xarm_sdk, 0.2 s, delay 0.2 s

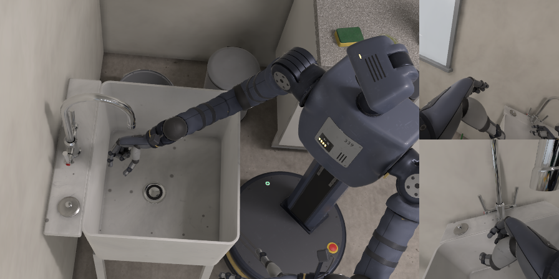R 542 -432 378, 68 21 -70, 30 -95 1, 23, tips 15 21 125, 15 73 125, 6 44 74, -10 41 66, -21 39 60. L 570 69 707, 2 -87 -49, -97 10 -21, 96, tips 15 12 123, 21 -106 124, 4 -106 125, -13 -107 122, -28 -104 102. Camera 983 175 2037, -39 -26 -88, -72 68 11
right.set_servo_cartesian([541.6, -431.7, 378.1, 179.5, -45.6, 18.0])
right.set_gripper_position(202)
right.move_thumb(15.1, 20.7, 124.6)
right.move_index(15.2, 73.5, 125.4)
right.move_middle(6.1, 43.7, 74.5)
right.move_ring(-9.7, 40.6, 65.8)
right.move_little(-21.1, 39.3, 59.6)
left.set_servo_cartesian([569.8, 68.6, 706.5, -157.0, -57.5, -115.6])
left.set_gripper_position(850)
left.move_thumb(15.0, 12.0, 123.1)
left.move_index(21.1, -105.6, 124.2)
left.move_middle(4.0, -106.2, 125.3)
left.move_ring(-12.6, -106.9, 121.5)
left.move_little(-28.1, -104.4, 102.2)

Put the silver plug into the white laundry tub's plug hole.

right.set_servo_cartesian([634.2, -435.3, 388.5, 176.6, -45.2, 14.8])
right.set_gripper_position(204)
right.move_thumb(15.2, 20.5, 124.6)
right.move_index(15.0, 73.6, 125.7)
right.move_middle(6.1, 43.7, 74.6)
right.move_little(-20.9, 39.3, 59.8)
left.set_servo_cartesian([569.8, 68.5, 706.6, -157.0, -57.6, -115.7])
